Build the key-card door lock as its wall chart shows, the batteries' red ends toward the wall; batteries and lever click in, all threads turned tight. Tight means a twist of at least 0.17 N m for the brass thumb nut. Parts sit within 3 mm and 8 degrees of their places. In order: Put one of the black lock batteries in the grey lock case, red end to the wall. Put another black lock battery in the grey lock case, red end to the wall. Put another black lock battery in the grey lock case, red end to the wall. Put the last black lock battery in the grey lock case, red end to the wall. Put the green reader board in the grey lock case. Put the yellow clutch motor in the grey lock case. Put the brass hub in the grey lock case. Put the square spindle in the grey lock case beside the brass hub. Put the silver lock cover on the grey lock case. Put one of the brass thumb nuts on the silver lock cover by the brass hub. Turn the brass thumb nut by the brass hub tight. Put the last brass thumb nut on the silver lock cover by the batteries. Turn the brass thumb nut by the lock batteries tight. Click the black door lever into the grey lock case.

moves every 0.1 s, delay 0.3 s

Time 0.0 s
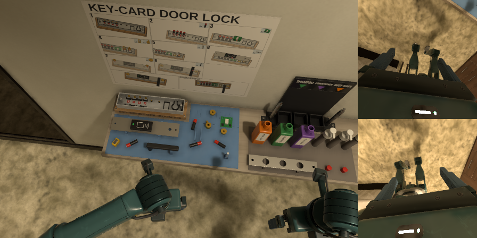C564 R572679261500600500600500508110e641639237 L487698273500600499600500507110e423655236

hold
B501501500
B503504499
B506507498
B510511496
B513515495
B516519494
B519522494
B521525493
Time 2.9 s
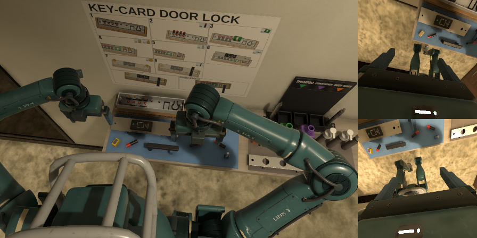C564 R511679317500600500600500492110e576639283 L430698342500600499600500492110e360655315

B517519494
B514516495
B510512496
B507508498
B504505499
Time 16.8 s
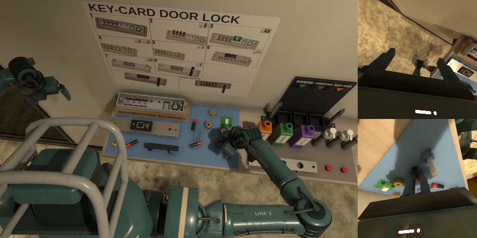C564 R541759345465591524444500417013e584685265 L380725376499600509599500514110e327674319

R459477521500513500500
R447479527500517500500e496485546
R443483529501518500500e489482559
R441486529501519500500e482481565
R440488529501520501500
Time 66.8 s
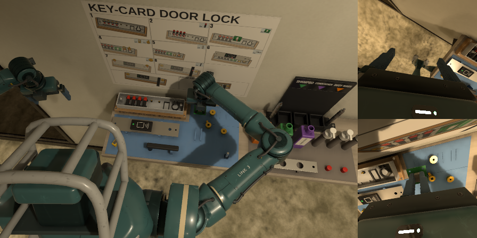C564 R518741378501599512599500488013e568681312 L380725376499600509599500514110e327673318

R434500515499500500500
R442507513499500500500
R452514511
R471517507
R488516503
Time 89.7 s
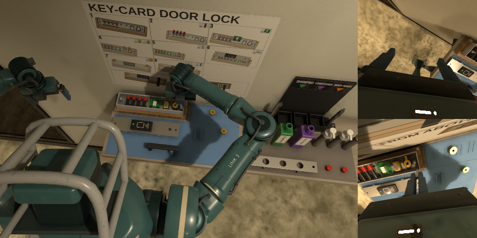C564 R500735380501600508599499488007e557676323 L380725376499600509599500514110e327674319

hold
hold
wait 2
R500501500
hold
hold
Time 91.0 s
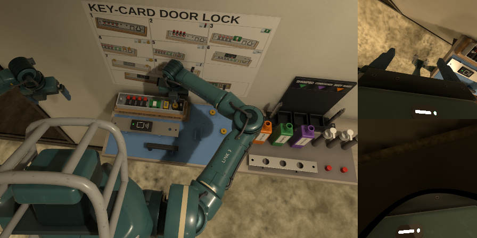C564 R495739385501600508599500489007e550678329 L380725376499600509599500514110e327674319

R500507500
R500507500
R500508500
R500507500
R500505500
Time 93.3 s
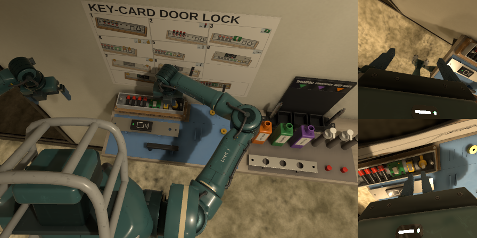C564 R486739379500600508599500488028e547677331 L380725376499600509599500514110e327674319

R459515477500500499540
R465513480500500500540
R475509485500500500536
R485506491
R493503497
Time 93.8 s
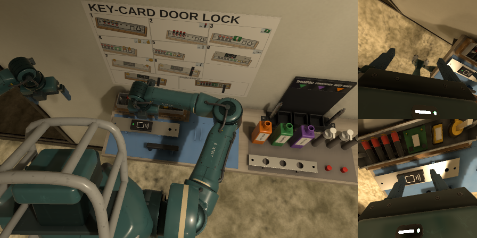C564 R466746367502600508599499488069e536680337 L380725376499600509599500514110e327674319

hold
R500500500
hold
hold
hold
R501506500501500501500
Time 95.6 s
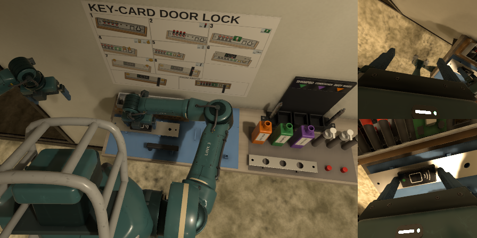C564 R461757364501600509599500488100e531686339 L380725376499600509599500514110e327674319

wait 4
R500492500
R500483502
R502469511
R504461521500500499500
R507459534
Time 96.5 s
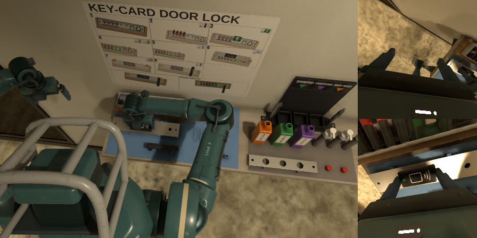C564 R461756363500600509599501488090e531686339 L380725376499600509599500514110e327674319

R508466541
R509477543500500499500
R509489540
R505500527
R503507514
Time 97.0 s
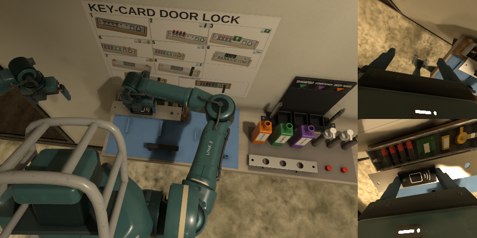C564 R463738376500600509599501488090e530678339 L380725376499600509599500514110e327674319

R501507504
hold
hold
hold
hold
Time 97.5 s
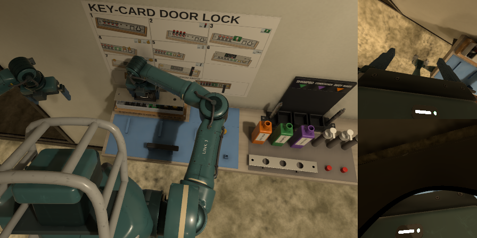C564 R465738388501600509599500488090e526678340 L380725376499600509599500514110e327674319

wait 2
R500502500500500501500
R500505499
R500508499499500501500
R500509499
R500510500
R500510500
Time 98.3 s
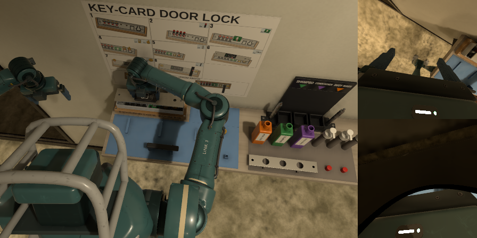C564 R465739388500600509599501488090e527679340 L380725376499600509599500514110e327674319

R500510500
R500510500
R500507500
R500504500
R500501500
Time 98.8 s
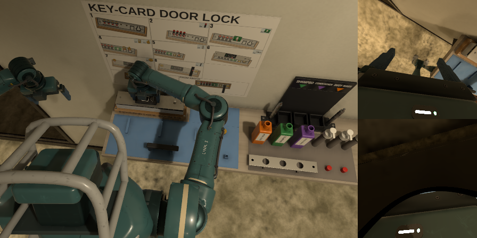C564 R465745388500600508599501488090e526682340 L380725376499600509599500514110e327674319

hold
hold
R500501500500500500510
R500501500500500500508
hold
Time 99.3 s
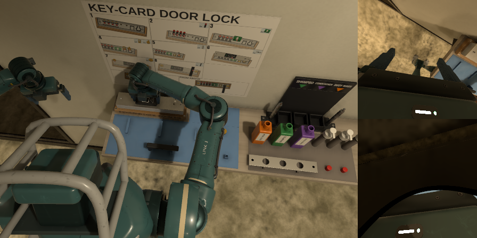C564 R465746388499600508599502488090e527683340 L380725376499600509599500514110e327674319

hold
hold
hold
R500491499
R503482498500500500460
R519475496501502500460
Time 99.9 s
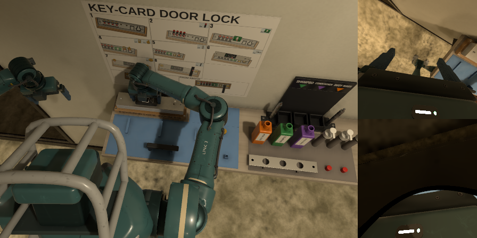C564 R465746388499600508599502488098e527683340 L380725376499600509599500514110e327674319

R537476494502504499460e532482488
R553482494503505499460
R560491493504506499460
R564499493504506499500
R564502494504506498500
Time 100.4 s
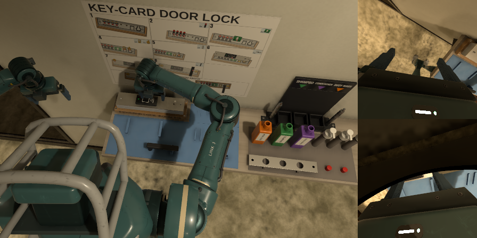C564 R475737386501599511599501485070e534678337 L380725376499600509599500514110e327674319

R562506494503506498500
R562510494503507498500
R562514494503506498500
R559517494503506498500
R552522495503505498500
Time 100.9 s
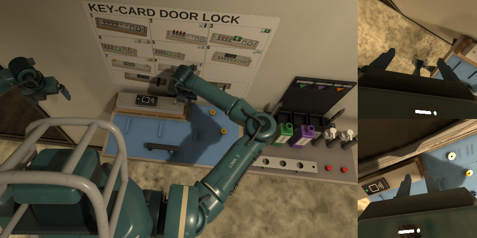C564 R508737383504598518597501474034e558677323 L380725376499600509599500514110e327674319

R541525496502504499500e514507481
R526522498
R512516499501501499500
R503509499
R500503500
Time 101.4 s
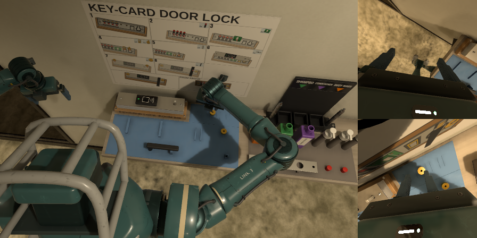C564 R534747381508597522594500465034e571681308 L380725376499600509599500514110e327674319

hold
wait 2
R500504501500501501500
R500510502500502501500
R500515501
R500515500500501500500
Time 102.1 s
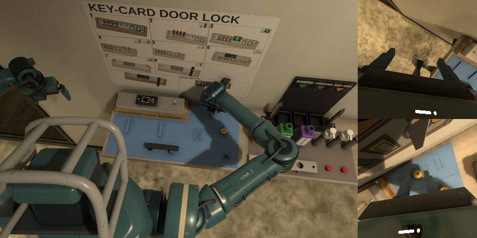C564 R536751381509597523594499465034e572683307 L380725376499600509599500514110e327674319

R501512500
R500509500
R500505500
hold
hold
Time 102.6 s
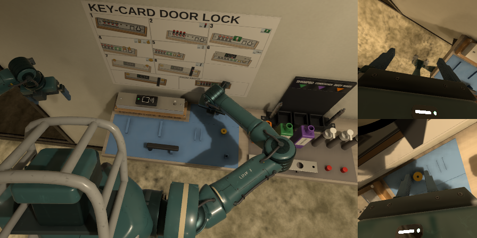C564 R536758382509597522593500463034e571685308 L380725376499600509599500514110e327674319

R500500500500500500483
hold
hold
hold
hold
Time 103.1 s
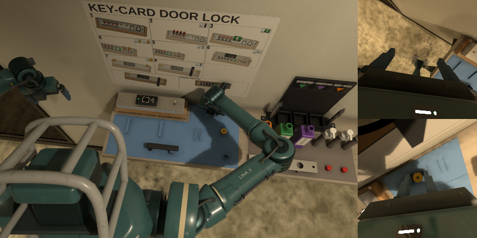C564 R536758382509597522593500463025e571686308 L380725376499600509599500514110e327674319

hold
R498491500500501500500
R493482501500503500500
R477473503500510500500
R461469504500518500500
R449469505500524500500
R445472505500526500500e466485536
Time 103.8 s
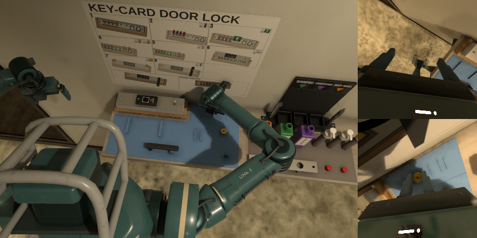C564 R535755382509597522592500461023e571684309 L380725376499600509599500514110e327674319

R447478505501525499500
R454485504501521499500
R469496502500514500500
R485504501500508501500
R495506500
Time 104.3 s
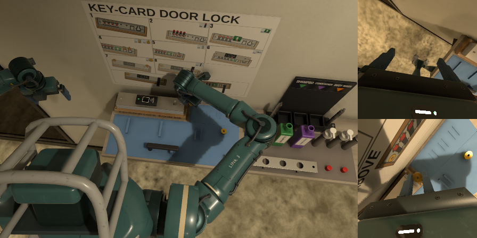C564 R511741383518597517570500429023e556678324 L380725376499600509599500514110e327674319

hold
hold
hold
hold
hold
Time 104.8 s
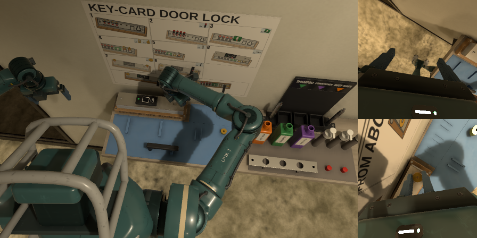C564 R502741384519597514559500419023e550678329 L380725376499600509599500514110e327674319

hold
R501502501
R501505501501501500500
R501507501
R501507500
R500506500
R500505500
R500503500
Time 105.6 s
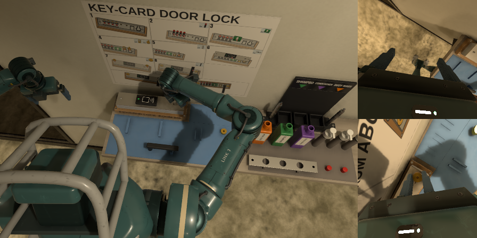C564 R502742384519597515558501419023e550679329 L380725376499600509599500514110e327674319

R500502500
hold
hold
R500502500500500500510
R500502500500500501506
hold
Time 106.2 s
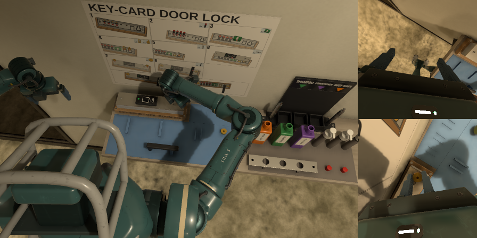C564 R502744384520597515559501419023e550680329 L380725375499600509599500514110e327674319

R500500500500500500500
hold
R500500500
hold
hold
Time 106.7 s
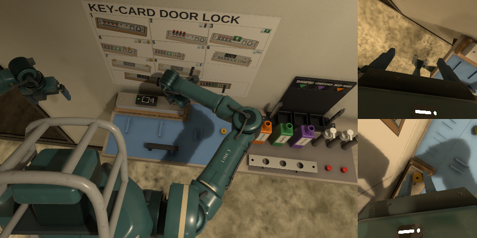C564 R503745384519597515559501419029e550680329 L380725376499600509599500514110e327674319

R499499500504506505500
R499499500509514510500
R500500499509523513500
R498501499507531514500
R489501499503539515500
R485502497501542516500
R504501496500529511500
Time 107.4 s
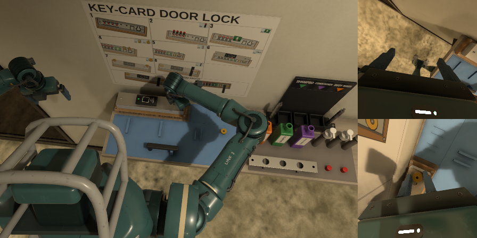C564 R502744384511597521542514410029e554682326 L380725376499600509599500514110e327674319

R527501496500512504500
R528501499
R511500505e501495500
R484500510
R467499507
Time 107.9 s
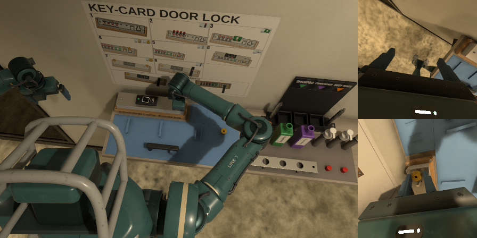C564 R503745383502598520487520403029e559685323 L380725376499600509599500514110e327674319

R471499501
R490499496
R516500491
R532500493
R529501499
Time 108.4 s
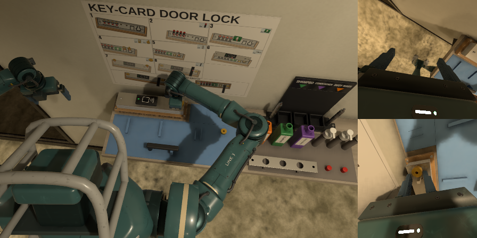C564 R498745385503598519488519403029e554684327 L380725376499600509599500514110e327674319

R511501505
R484500509
R467500507
R470499502
R489499496
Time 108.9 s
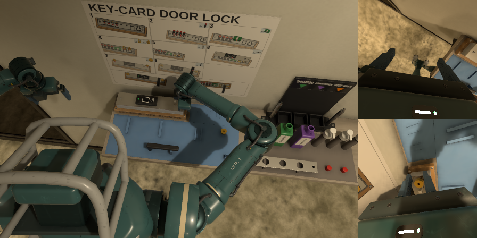C564 R506745385502598520488520403030e558684323 L380725375499600509599500514110e327674319

R516500491
R532500493
R529501499
R510501505
R484500509
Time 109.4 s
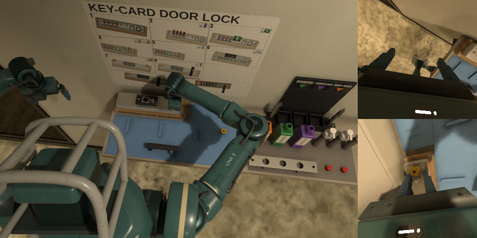C564 R499745384502598520488520403030e556684325 L380725376499600509599500514110e327674319

R467499507
R471499502
R489499496
R516500491
R532500493
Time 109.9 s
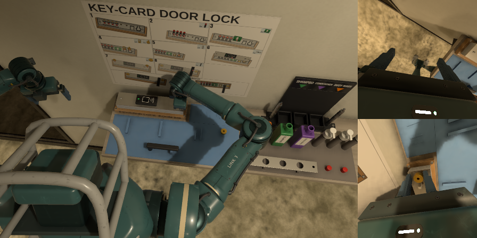C564 R501745385503598519488519403030e555685325 L380725375499600509599500514110e327674319

R528500499
R510500505
R484500510e487497512
R468500507e478497519
R471499502
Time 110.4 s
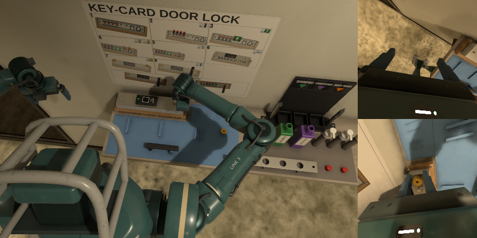C564 R506745383502598520488520403029e560685321 L380725376499600509599500514110e327674319

R489499496
R515500491
R532500493
R529500499
R511500505
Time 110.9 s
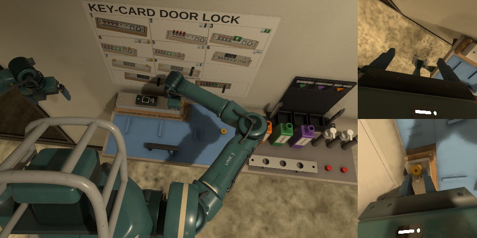C564 R497745384503598519488520403029e554684326 L380725376499600509599500514110e327674319

R484500509
R467501508
R471500506
R487499505
hold
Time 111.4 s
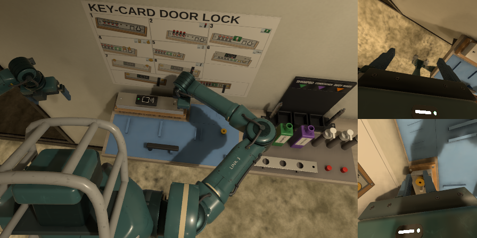C564 R505745384503598519488519403031e558684323 L380725375499600509599500514110e327674319

hold
hold
R499499496
R502499492500499501500
R517500490
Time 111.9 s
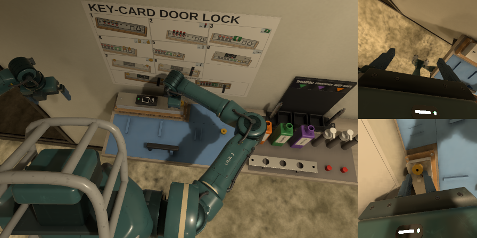C564 R497745386503598519488519403029e553685327 L380725376499600509599500514110e327674319

R532501493499500500500
R528501500
R510501505
R484500509
R467499507
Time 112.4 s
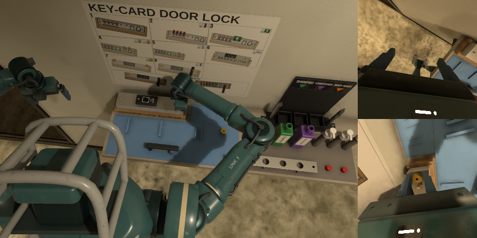C564 R505745383502598519488519403029e559685323 L380725376499600509599500514110e327674319

R470499502
R489498496e498496502
R516500491e514495489
R532500494
R528501500
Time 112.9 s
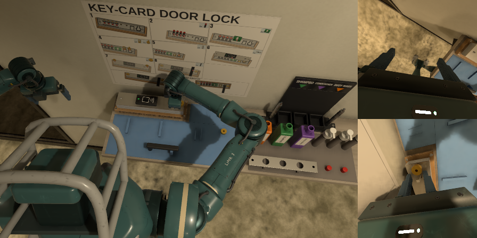C564 R497745385502598518488519402029e554685327 L380725376499600509599500514110e327674319

R510501506
R484500509
R468500506
R470499502
R488499497
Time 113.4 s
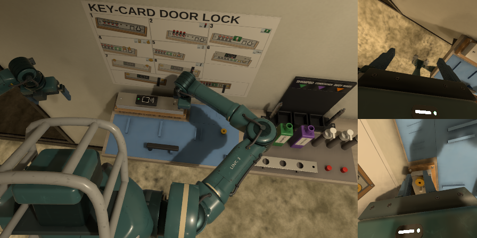C564 R505745384503598518488518402031e558684323 L380725375499600509599500514110e327674319

R514500492
R529500493
R525501500
R508501507
R487500509
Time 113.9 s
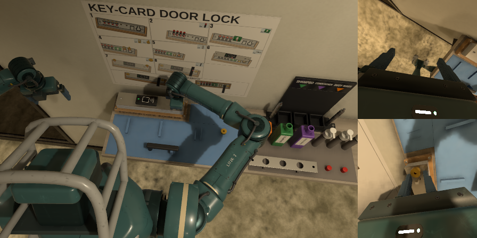C564 R501744383502598519488519403029e556684325 L380725376499600509599500514110e327674319

R474500506
R477499501
R491499496
R512500493
R525500494
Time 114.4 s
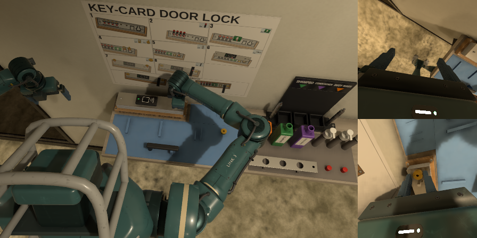C564 R499745385502598518488518402029e554684326 L380725376499600509599500514110e327674319

R521501499
R508501502500497500500
R494500504501479500500
R487500503501460500500
R490500502501450501500
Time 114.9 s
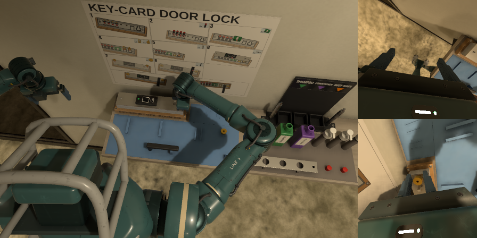C564 R506745383502598519489519402029e559685322 L380725376499600509599500514110e327674319

R496500501501451501485
R500500500500469500500
R500501500500487500500
hold
hold
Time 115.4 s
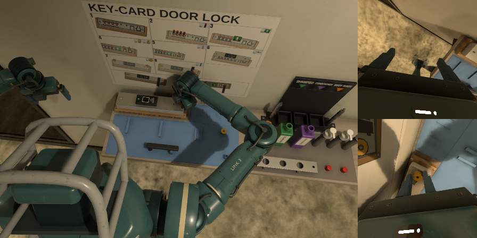C564 R502745384488598517554521418025e560686321 L380725376499600509599500514110e327674319

hold
R500500501501520500500e499496501
R500500501501541500500
R500500501501550500500
R500500501502548500500
R500500501502531500500
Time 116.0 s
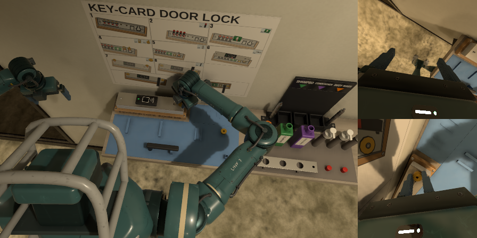C564 R502745384489598518550521416023e560686321 L380725376499600509599500514110e327674319

hold
hold
hold
R500500501501522501500e495497505
R500500501501540501500
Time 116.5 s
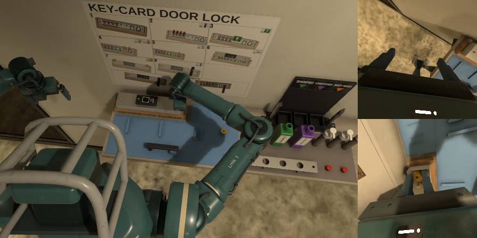C564 R502745384502598520490521403023e557685324 L380725376499600509599500514110e327674319

R500500501501533500500
hold
hold
hold
R500500502501501500510
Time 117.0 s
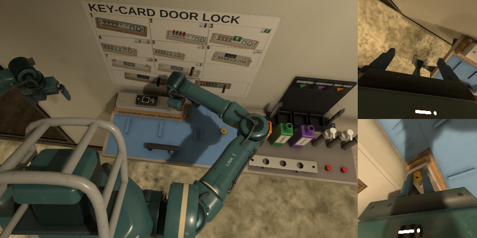C564 R502745384509598518456520413023e555684326 L380725376499600509599500514110e327674319

R500500502501501500506
R500500501501501500500
hold
hold
hold
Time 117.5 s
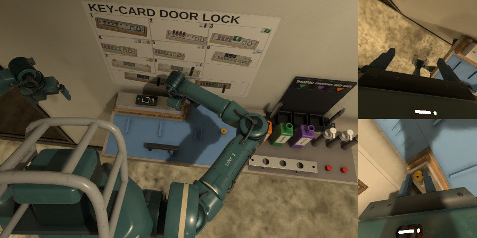C564 R502745384510598518454521414029e554684326 L380725376499600509599500514110e327674319

R500492498
R502484495499496500505
R515485488497479498500
R530495481494461496500
R541504476493450495500
R543508476493447494500
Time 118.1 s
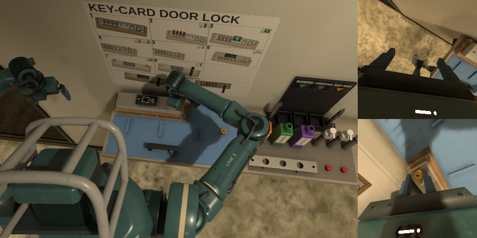C564 R502742383509598518455521413030e555683325 L380725376499600509599500514110e327674319

R543511476495446492500
R544512476496445491500
R545513476498445490500e524500458
R543513477500447491500e522500456
R539512479502452492500
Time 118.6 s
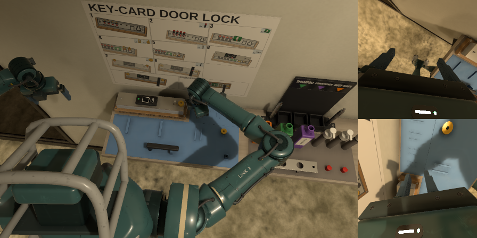C564 R524743371506599515545511412034e573683305 L380725376499600509599500514110e327674319

R534511482502458493500
R524508487502470495500
R515505492501481497500
R507502496501491499500
hold
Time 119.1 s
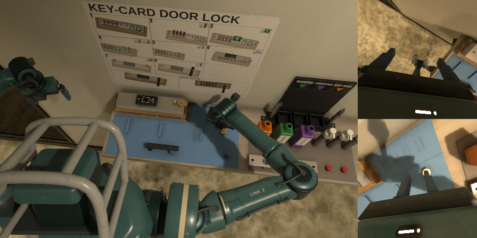C564 R544750360504597523597501476034e582684284 L380725376499600509599500514110e327674319

hold
hold
hold
R500506501499501499500
R499511501
R499516501
